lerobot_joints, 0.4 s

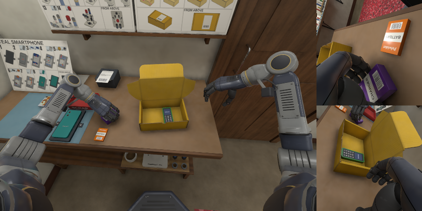R joints 53 59 -45 87 83 -101 -47, 487 -251 165, 2 5 -100, 36 93 6, 60, tips 15 9 124, 21 84 126, 4 84 125, -13 85 122, -28 87 109. L joints 47 61 -66 57 94 -100 -130, 514 255 17, 26 -22 -94, 65 76 0, 54, tips 15 -9 125, 21 -78 125, 4 -77 126, -12 -75 121, -28 -75 109. Torso joints 549. Base. Head 0 50. Camera 111 0 586, 64 0 -77, 0 -100 0
{"right_j1.pos": 52.5, "right_j2.pos": 58.8, "right_j3.pos": -44.6, "right_j4.pos": 87.1, "right_j5.pos": 83.1, "right_j6.pos": -101.2, "right_j7.pos": -47.2, "right_grip.pos": 62, "right_thumb_x.pos": 14.9, "right_thumb_y.pos": 9.1, "right_thumb_z.pos": 124.4, "right_index_x.pos": 21.0, "right_index_y.pos": 84.0, "right_index_z.pos": 125.5, "right_middle_x.pos": 4.1, "right_middle_y.pos": 83.9, "right_middle_z.pos": 124.9, "right_ring_x.pos": -12.7, "right_ring_y.pos": 85.1, "right_ring_z.pos": 121.9, "right_little_x.pos": -27.6, "right_little_y.pos": 86.9, "right_little_z.pos": 109.2, "left_j1.pos": 46.7, "left_j2.pos": 60.9, "left_j3.pos": -65.8, "left_j4.pos": 57.1, "left_j5.pos": 93.6, "left_j6.pos": -99.8, "left_j7.pos": -129.6, "left_grip.pos": 56, "left_thumb_x.pos": 15.0, "left_thumb_y.pos": -8.6, "left_thumb_z.pos": 124.6, "left_index_x.pos": 21.2, "left_index_y.pos": -78.0, "left_index_z.pos": 125.4, "left_middle_x.pos": 3.8, "left_middle_y.pos": -76.5, "left_middle_z.pos": 125.8, "left_ring_x.pos": -12.4, "left_ring_y.pos": -74.8, "left_ring_z.pos": 121.4, "left_little_x.pos": -28.0, "left_little_y.pos": -75.0, "left_little_z.pos": 109.3, "t1.pos": 549.0, "forward.pos": 0.0, "left.pos": 0.0, "turn_left.pos": 0.0, "pan.pos": -0.1, "tilt.pos": 49.9}

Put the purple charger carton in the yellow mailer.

{"right_j1.pos": 52.5, "right_j2.pos": 58.8, "right_j3.pos": -44.6, "right_j4.pos": 87.1, "right_j5.pos": 83.1, "right_j6.pos": -101.2, "right_j7.pos": -47.2, "right_grip.pos": 62, "right_thumb_x.pos": 15.0, "right_thumb_y.pos": 9.9, "right_thumb_z.pos": 124.4, "right_index_x.pos": 20.9, "right_index_y.pos": 83.7, "right_index_z.pos": 125.5, "right_middle_x.pos": 4.2, "right_middle_y.pos": 83.7, "right_middle_z.pos": 124.9, "right_ring_x.pos": -12.7, "right_ring_y.pos": 84.5, "right_ring_z.pos": 121.9, "right_little_x.pos": -27.6, "right_little_y.pos": 86.9, "right_little_z.pos": 109.2, "left_j1.pos": 46.7, "left_j2.pos": 60.9, "left_j3.pos": -65.8, "left_j4.pos": 57.1, "left_j5.pos": 93.6, "left_j6.pos": -99.8, "left_j7.pos": -129.6, "left_grip.pos": 36, "left_thumb_x.pos": 15.7, "left_thumb_y.pos": -29.8, "left_thumb_z.pos": 122.2, "left_index_x.pos": 20.3, "left_index_y.pos": -66.2, "left_index_z.pos": 124.1, "left_middle_x.pos": 3.7, "left_middle_y.pos": -70.2, "left_middle_z.pos": 124.4, "left_ring_x.pos": -12.4, "left_ring_y.pos": -72.0, "left_ring_z.pos": 120.8, "left_little_x.pos": -28.0, "left_little_y.pos": -72.7, "left_little_z.pos": 109.3, "t1.pos": 548.9, "forward.pos": 0.0, "left.pos": 0.0, "turn_left.pos": 0.0, "pan.pos": -0.1, "tilt.pos": 49.9}
